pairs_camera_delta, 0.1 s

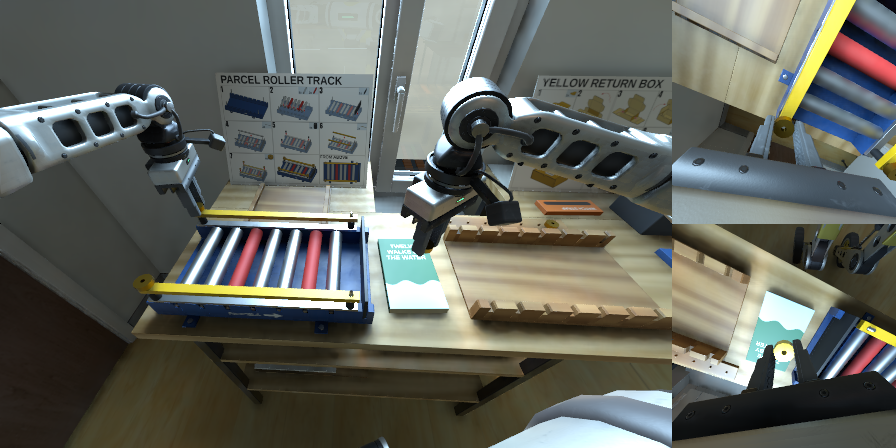R 150 32 415, 0 73 69, -82 39 -41, 25. L -305 -40 545, 0 72 69, 15 68 -71, 27. Base. Head -17 44. Camera 448, 0 -72 -69

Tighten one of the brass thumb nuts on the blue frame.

R: position x=-47 y=+17 z=-17 rotation rx=+0.0 ry=-13.0 rz=-12.4 grip=-25 | L: position x=-2 y=+0 z=-1 rotation rx=+0.0 ry=+18.5 rz=+17.6 grip=-9 | base forward=+0 left=+0 turn_left=+0.0 | head pan=-0.1 tilt=+0.0
